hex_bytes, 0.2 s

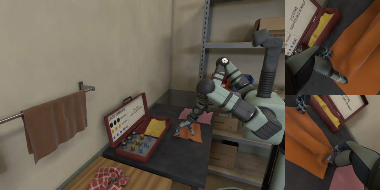R 377 580 1147, -1 100 0, -91 -1 42, 0, tips 17 38 101, 17 51 105, 4 36 104, -11 38 102. L 278 596 991, 14 99 -7, 89 -16 -42, 81, tips 13 11 103, 18 -89 104, 3 -81 106, -11 -90 102. Base. Camera 616, -1 30 95, 100 2 0

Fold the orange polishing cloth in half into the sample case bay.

800800800800800800FFF8008008008008008008008008008008008007FF7EC7FC80080080000080080080080080080080D7CB7F1800800800800800800
